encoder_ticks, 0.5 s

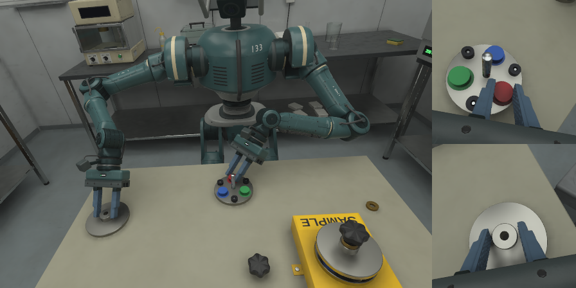R joints 33 77 -48 112 -137 52 52, 504 -408 28, 65 -8 -76, -13 -99 0, 41. L joints 44 29 -71 127 -150 68 35, 379 -42 30, 43 -56 -70, -79 -62 1, 26. Torso joints 373. Base. Camera 952 -55 552, -82 -5 -57, 0 100 -8
2425,2928,1503,3321,492,2634,2644,41,2551,2381,1237,3490,336,2824,2443,26,373,0,0,2048

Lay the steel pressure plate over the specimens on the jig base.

2436,2931,1511,3339,501,2656,2642,24,2551,2382,1237,3492,335,2824,2443,37,373,0,0,2048
